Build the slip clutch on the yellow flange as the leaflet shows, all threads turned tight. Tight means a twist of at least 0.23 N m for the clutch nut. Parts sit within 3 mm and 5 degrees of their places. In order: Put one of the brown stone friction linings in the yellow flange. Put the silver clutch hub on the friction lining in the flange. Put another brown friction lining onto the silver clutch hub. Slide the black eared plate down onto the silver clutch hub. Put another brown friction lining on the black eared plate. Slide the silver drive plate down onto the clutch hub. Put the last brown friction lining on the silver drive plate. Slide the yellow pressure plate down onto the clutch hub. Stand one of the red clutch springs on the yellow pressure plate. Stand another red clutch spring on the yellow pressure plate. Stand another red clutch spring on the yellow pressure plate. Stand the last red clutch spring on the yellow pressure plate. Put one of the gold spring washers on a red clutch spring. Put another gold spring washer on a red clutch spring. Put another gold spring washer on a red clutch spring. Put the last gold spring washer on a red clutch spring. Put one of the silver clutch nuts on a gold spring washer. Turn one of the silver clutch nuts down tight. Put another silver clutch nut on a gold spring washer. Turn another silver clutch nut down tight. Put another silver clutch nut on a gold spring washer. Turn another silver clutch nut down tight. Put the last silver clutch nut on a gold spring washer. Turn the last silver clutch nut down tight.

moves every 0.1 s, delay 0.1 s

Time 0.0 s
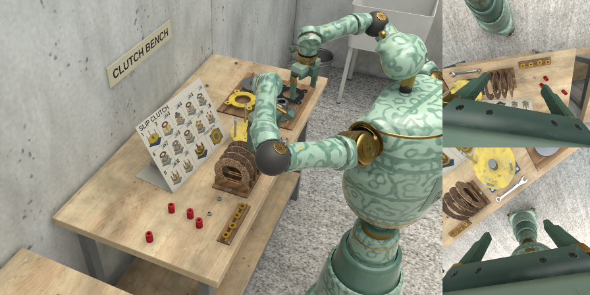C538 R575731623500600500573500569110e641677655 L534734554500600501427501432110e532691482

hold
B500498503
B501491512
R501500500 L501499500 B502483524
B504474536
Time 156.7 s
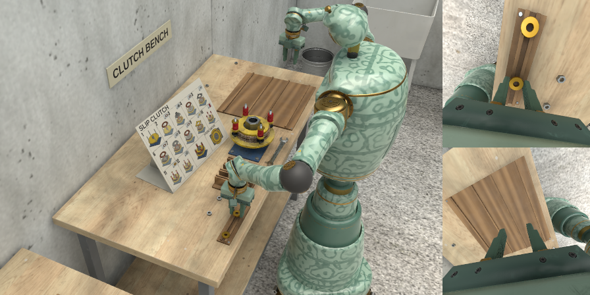C538 R579762739500600500582500442043e651708749 L512805543499600501409499541029e553717492

L503461522
L504466535
L505473546
L506479551e462496522
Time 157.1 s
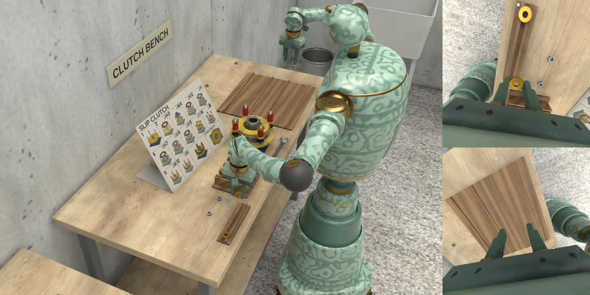C538 R579762739500600500582500442043e651708749 L514790556499600501409499541029e548716495

L507482552e459492528
L507482551
L509482551
L510481552
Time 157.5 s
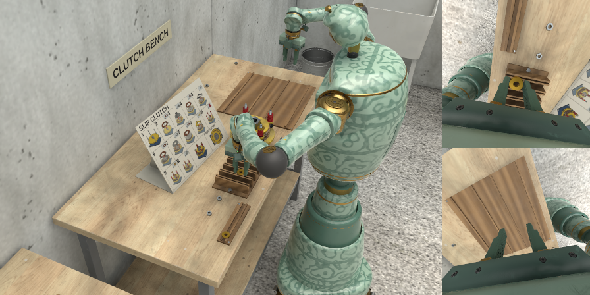C538 R579762739500600500582500442043e651707749 L517783578499600500409499541029e531713508

L514481550
L519481549
L523482546
L526482544
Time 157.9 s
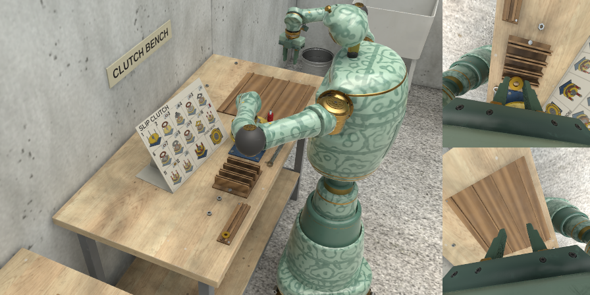C538 R579762739500600500582500442043e651707749 L525775599499600500409499541029e518707528

L528483544e482479552
L528485545
L527488548
L523493550501500499500
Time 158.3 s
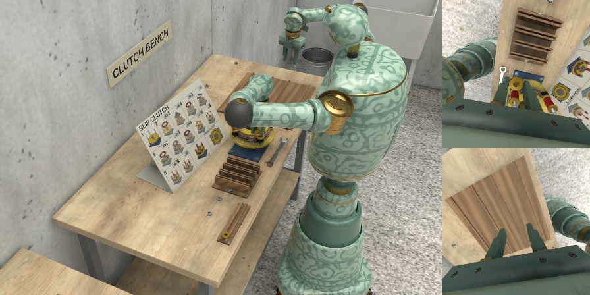C538 R579762739500600500582500442043e651707749 L537769618500600500409500542029e512698552

L520498551
L518500552
L518501553
L517502552
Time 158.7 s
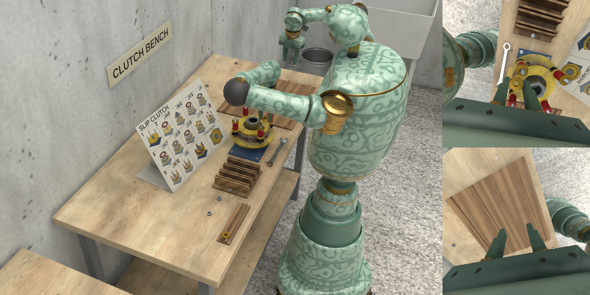C538 R579762739500600500582500442043e651707749 L545768640501600500409501542029e513697577

L515503546
L511502538
L507503525
L503505513
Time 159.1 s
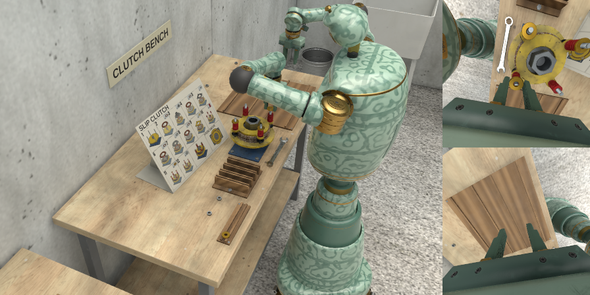C538 R579762739500600500582500442043e651707749 L551770656501600500409501542029e518698593

L500505504
hold
hold
L500499500
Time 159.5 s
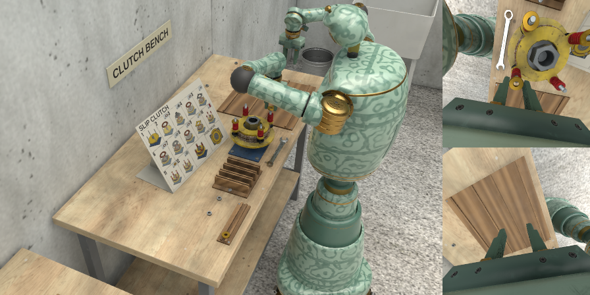C538 R579762739500600500582500442043e651707749 L551771657501600501409501542029e518699594

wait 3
L500502500
L500505500
L501507500499500500500
L500507500
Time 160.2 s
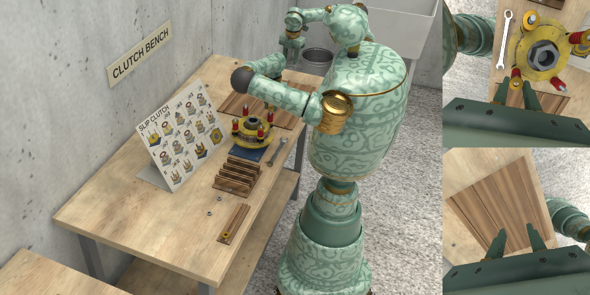C538 R579762739500600500582500442043e651707749 L551772657501600501409501542029e518700595

L500508500
L501510500
L501509500
L500507500500500500510
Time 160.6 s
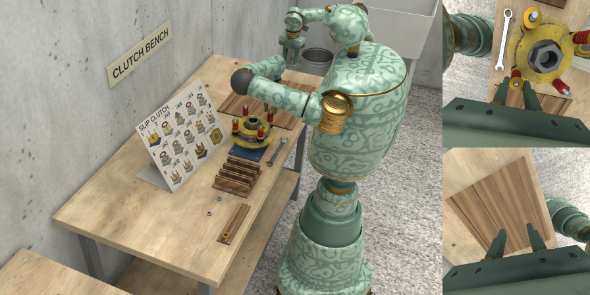C538 R579762739500600500582500442043e651707749 L551776657501600500409501541029e518703596

hold
hold
hold
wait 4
L501494500
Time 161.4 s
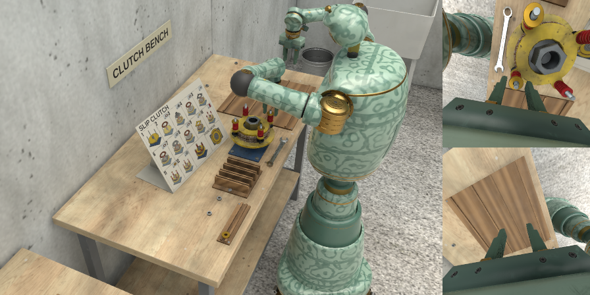C538 R579762739500600500582500442043e651707749 L551777657501600500409501541039e518703596

L500487499
L500479498
L498476495500500500505
L495482485
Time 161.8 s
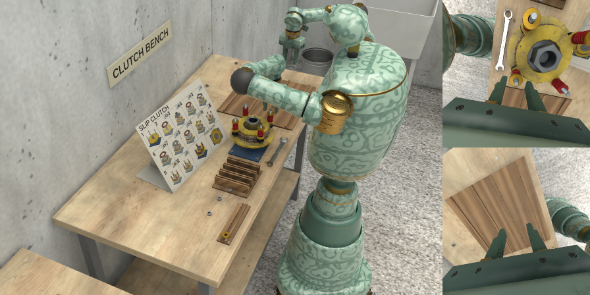C538 R579762739500600500582500442043e651707749 L551771657501600500409501542039e518698594

L491490473
L487496461
L484499452
L483500449
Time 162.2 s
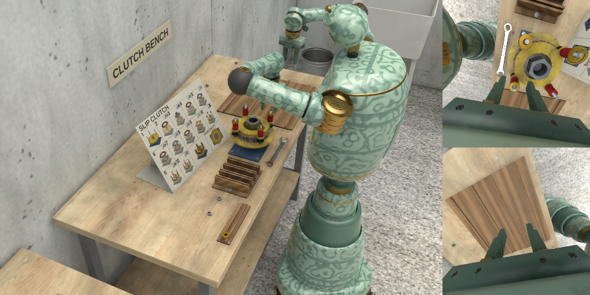C538 R579762739500600500582500442043e651707749 L547767644501600500409501542044e513696578

L482500448e492504443
L482501448e496508442
L481504449
L478507450
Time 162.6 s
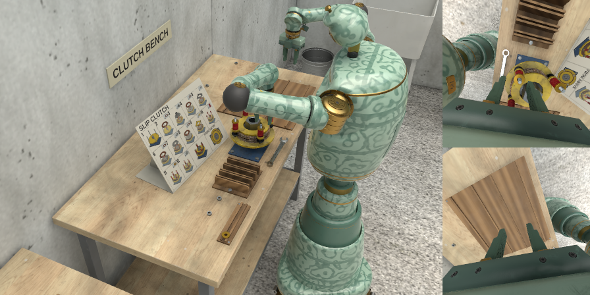C538 R579762739500600500582500442043e651707749 L538768623501600501409500542044e511698553

L476510452
L474514454
L473516455
L474516454
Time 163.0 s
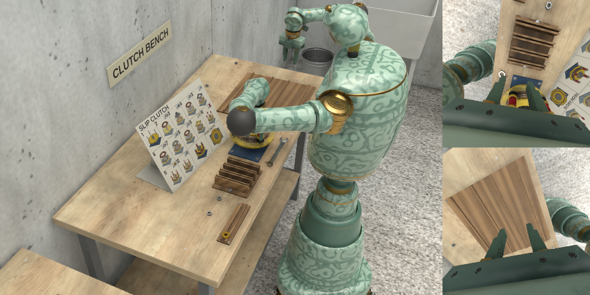C538 R579762739500600500582500442043e651707749 L528772603501600501409500542044e517705530

L476516453
L480516452500500501500
L483516451
L486516450
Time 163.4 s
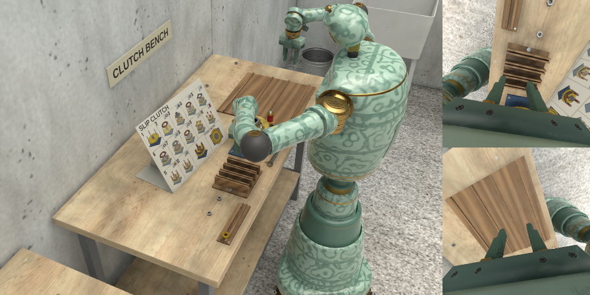C538 R579762739500600500582500442043e651707749 L518779584500600501409500542044e529712510

L487516449
L488516449
L489516450
L489516449
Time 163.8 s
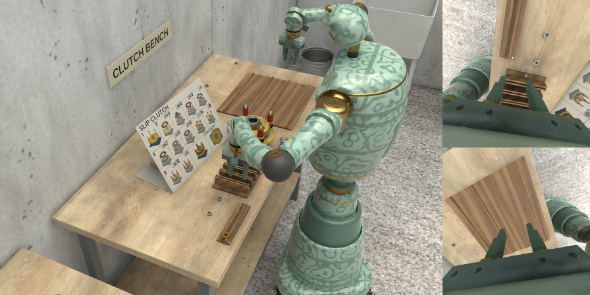C538 R579762739500600500582500442043e651707749 L512786562500600501409499542044e545715497

L489515449
L489515449
L488515449
L489516450e520503493
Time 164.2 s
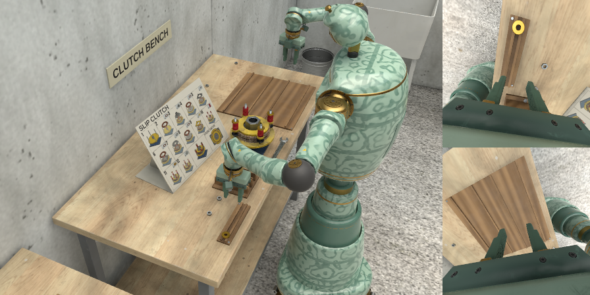C538 R579762739500600500582500442043e651707749 L507793541500600501409499541044e556716490

L489516451e517505495
L491517459
L493518470
L497518484
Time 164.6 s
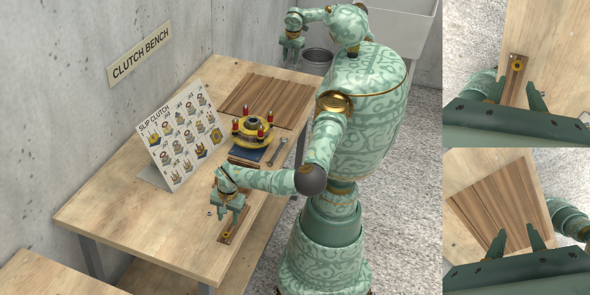C538 R579762739500600500582500442043e651707749 L502800522499600502409499541044e561717489

L499514494
L500507499
L500502500
hold
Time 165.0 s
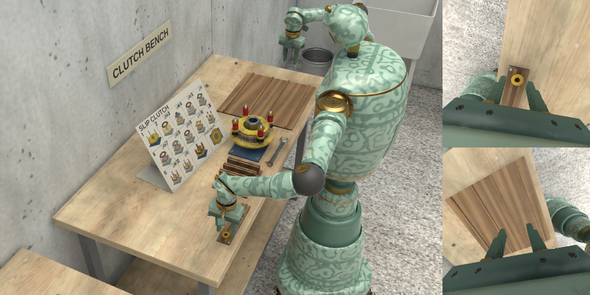C538 R579762739500600500582500442043e651707749 L501805519499600501409499541044e559717489

hold
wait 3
L500505501
L500510501
L500512501
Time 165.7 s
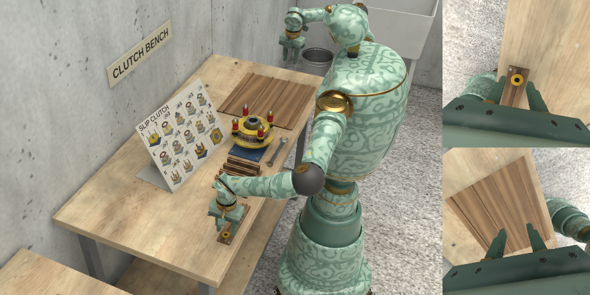C538 R579762739500600500582500442043e651707749 L501807519499600501409499541044e558717490

L499510500
L499506500
hold
L501500500
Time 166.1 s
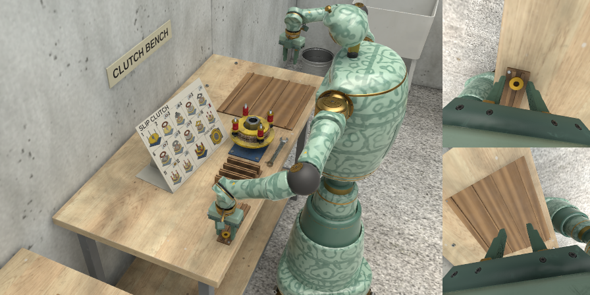C538 R579762739500600500582500442043e651707749 L501810520499600501409499541044e556717490

L501500500500499500460
L501500500500499500460
L500500500500500500471
hold
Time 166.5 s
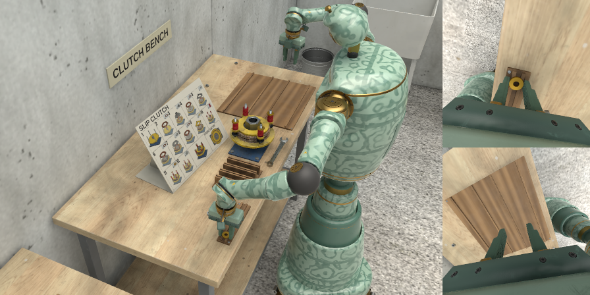C538 R579762739500600500582500442043e651707749 L501810520499600501409499541029e556717490

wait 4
L500494500
L501487500
L501475503
L501466508
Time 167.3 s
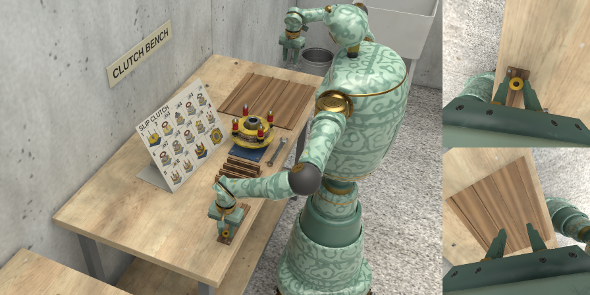C538 R579762739500600500582500442043e651707749 L501807520499600501409499541029e559717489

L503464520
L505467533
L506475543
L506482549
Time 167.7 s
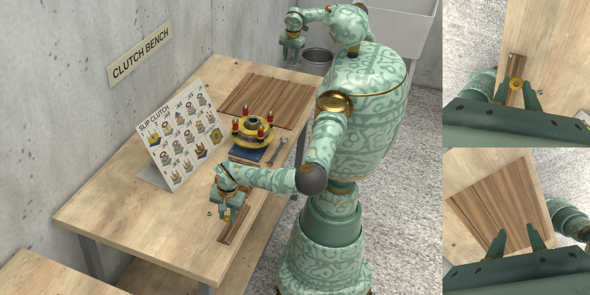C538 R579762739500600500582500442043e651707749 L503792530499600501409498541029e559716489

L507486551
L507486551
L508486551
L508486552
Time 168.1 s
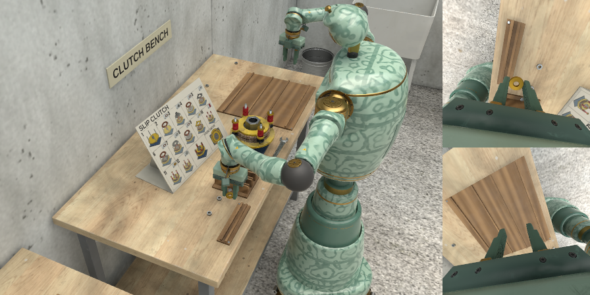C538 R579762739500600500582500442043e651707749 L506786551499600501409499541029e547715495

Re500500499 L507486551e465493524
L507485551e463490529
L507485550e464489533
L508486550e466490535
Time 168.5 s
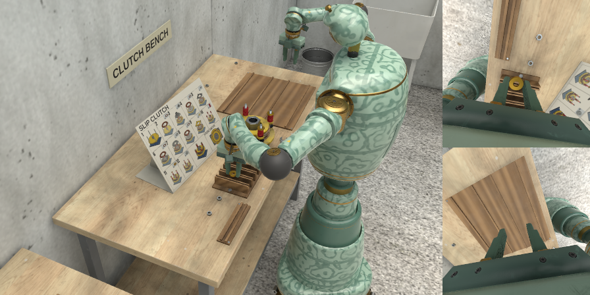C538 R579762739500600500582500442043e651708749 L510780573500600500409499541029e532712507

L508486551e467489540
L508486551e470488542
L508485551e473488544
L507486550e477486546
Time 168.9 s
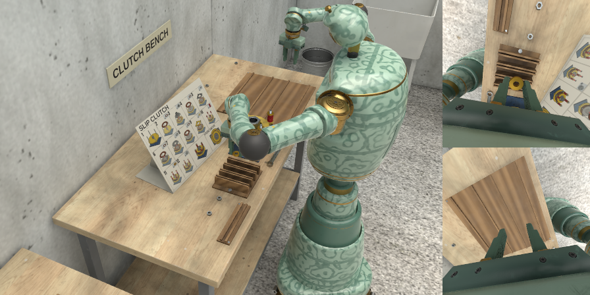C538 R579762739500600500582500442043e651707749 L513774594500600500409500541029e519707525

L507487550
L507487551
L508490552
L508493552
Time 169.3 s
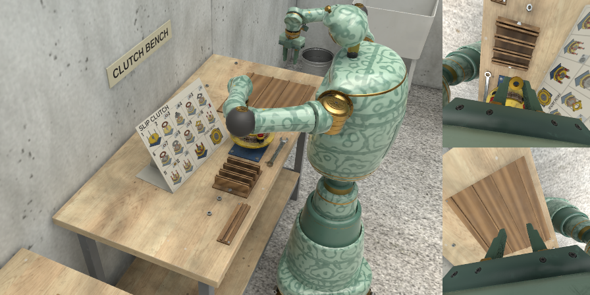C538 R579762739500600500582500442043e651708749 L517769616500600500409500541029e512702547

L508497553
L508500552
L508502552
L507502552
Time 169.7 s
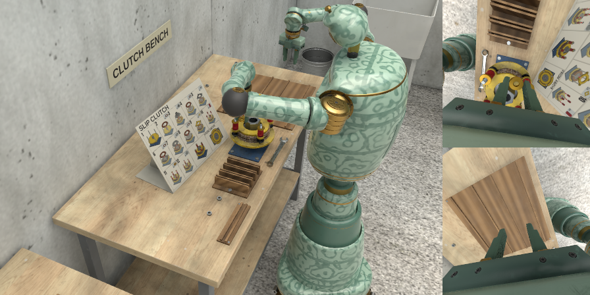C538 R579762739500600500582500442043e651708749 L521768638501600500409501541029e511701570

L507502553
L507501552
L506501544
L504502536
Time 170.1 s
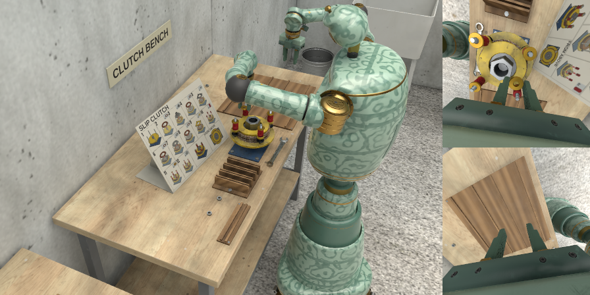C538 R579762739500600500582500442043e651708749 L524769660501600500409501541029e516703591

L502504523
L501506511
L499504503
hold
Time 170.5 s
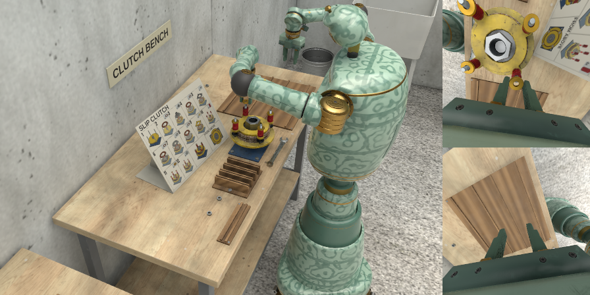C538 R579762739500600500582500442043e651708749 L526771669501600501409501541029e518705597

hold
hold
hold
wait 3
L501503500
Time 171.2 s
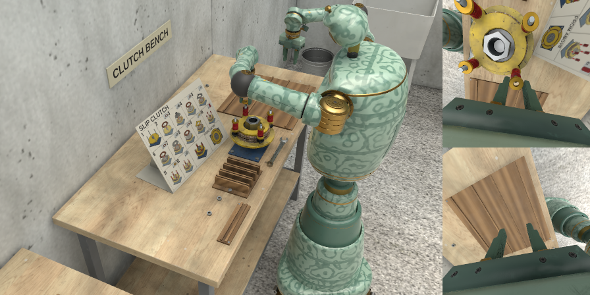C538 R579762739500600500582500442043e651708749 L525771669501600501409501541029e518705597

L501505500
L501507500
L501507499
L501508499
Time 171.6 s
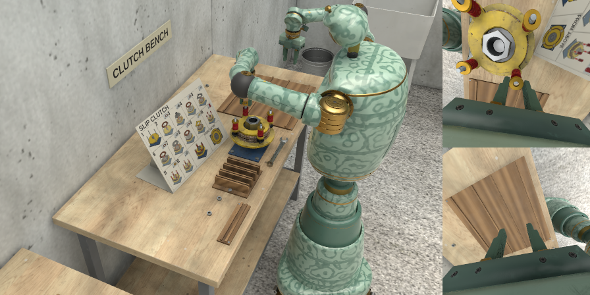C538 R579762739500600500582500442043e651708749 L525774669501600501409501541029e518707597

L500509500
L500509500
L500508500500500500510
hold
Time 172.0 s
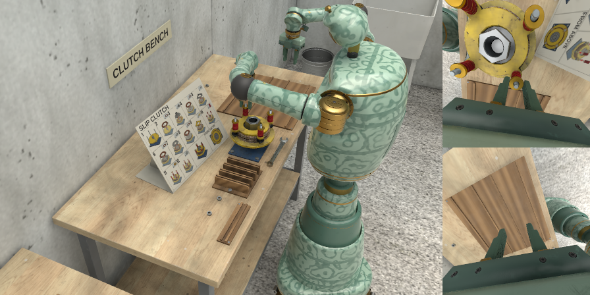C538 R579762739500600500582500442043e651708749 L525777669501600501409501541039e518709598

hold
hold
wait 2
L500493499
L500486499
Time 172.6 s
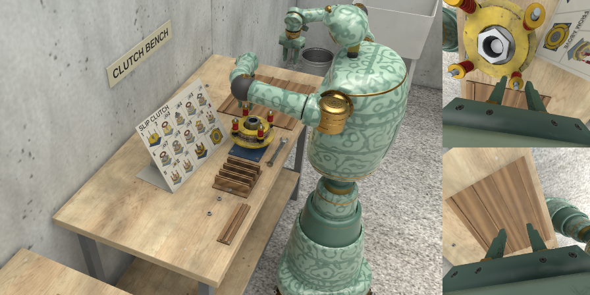C538 R579762739500600500582500442043e651708749 L525777669501600501409501541039e518709598

L500478498
L499475495500499500491
L496481485500496500500
L493491473500492500500
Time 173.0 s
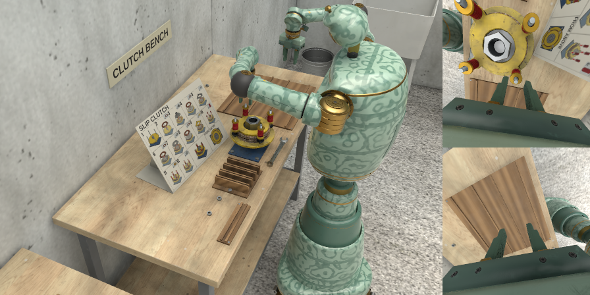C538 R579762739500600500582500442043e651708749 L525769668501600501408500540030e517703594

L489496459500489500500
L487498451500487500500
L486499447500486499500
L486499445500486499500
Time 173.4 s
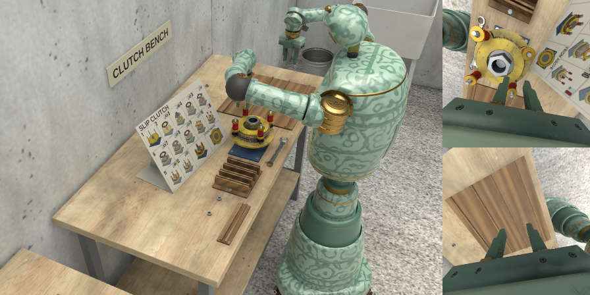C538 R579762739500600500582500442043e651708749 L520767650500600502403500524030e512699575

L485499445499486500500
L485500445499486500500
L486504445499485499500
L486510446499485499500
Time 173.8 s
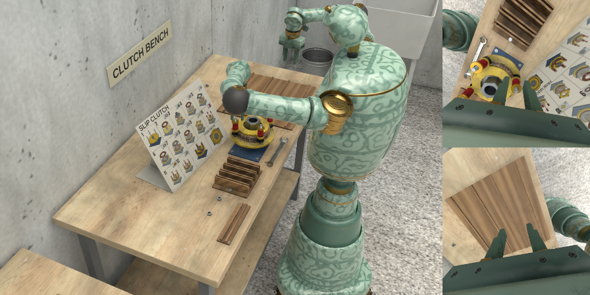C538 R579762739500600500582500442043e651708749 L513767628500600502400500504030e512698552

L486515447499485500500
L486518448499486500500
L486519448499486500500
L487519449499486500500
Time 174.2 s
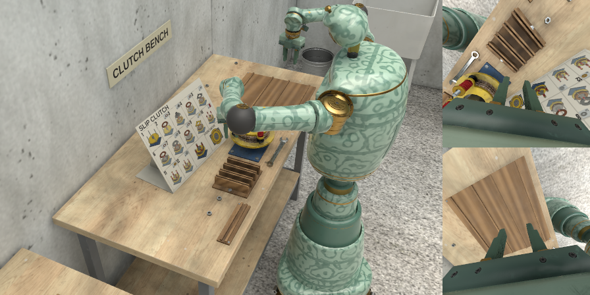C538 R579762739500600500582500442043e651708749 L507773605500600502402501482030e516703532

L487520449500485500500
L487520449500485500500e521510463
L487520450499486500500
L487522451499487500500
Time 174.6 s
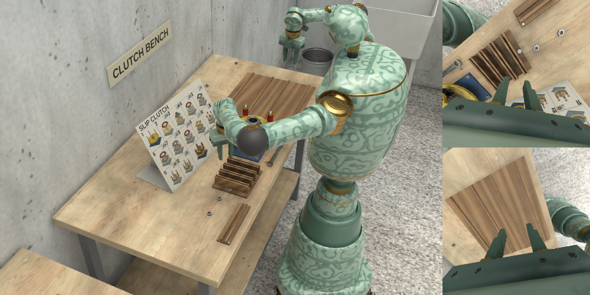C538 R579762739500600500582500442043e651708749 L501782584500600502408501461030e525708515

L489530459499489500500
L492538469500491500500
L495543483500495501500
L498542493
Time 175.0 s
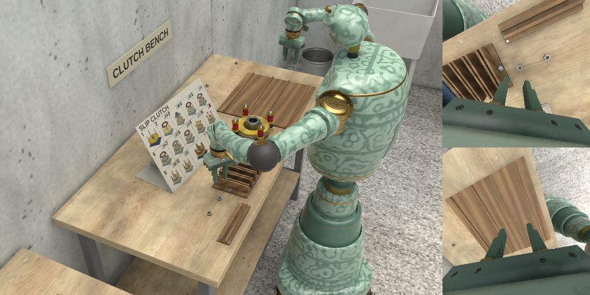C538 R579762739500600500582500442043e651708749 L496796568500600502415501448030e530715510

L500531499
L501520501500500500500
L500509501
hold
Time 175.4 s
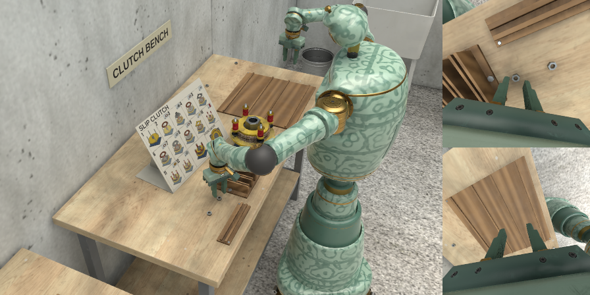C538 R579762739500600500582500442043e651708749 L496808568500600501415501447030e528718512

L500499500
hold
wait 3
L500505500
L501510501
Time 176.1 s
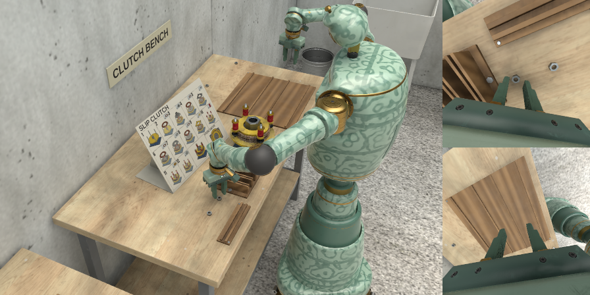C538 R579762739500600500582500442043e651708749 L495808568500600501415501447030e527718512

L501513500
L500512500
L500507500
hold
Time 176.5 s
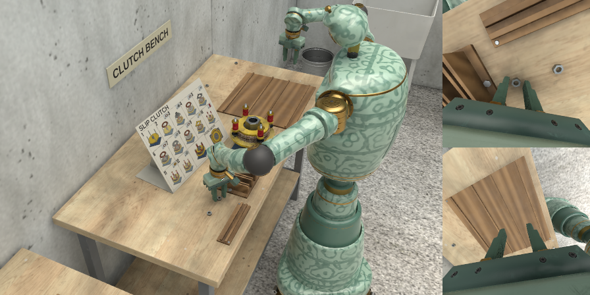C538 R579762739500600500582500442043e651708749 L496814568500600501415501447030e526720514

hold
L500499500500499500470
hold
hold
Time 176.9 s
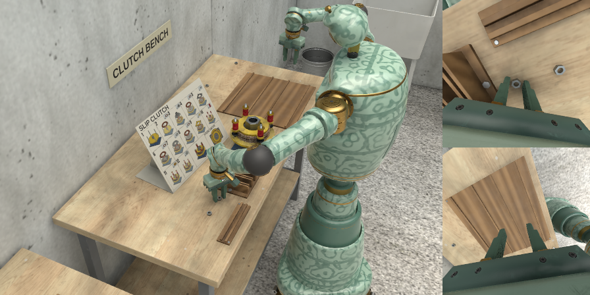C538 R579762739500600500582500442043e651708749 L495814568500600501416501446016e526720514

hold
L501500500
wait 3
L500494500
L500486500
L501473502500499500500
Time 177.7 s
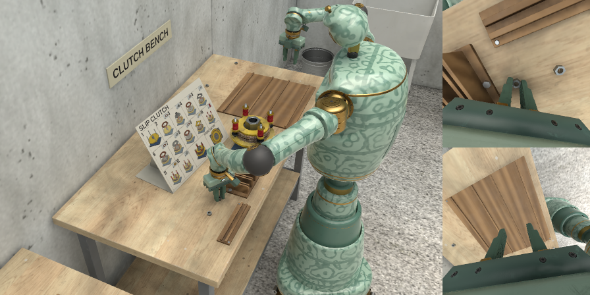C538 R579762739500600500582500442043e651708749 L495812568500600501416501447016e527719513

L502464506500496500500e504485494
L504461516500491500500e498483502
L506463527499486500500
L508467537499481499500
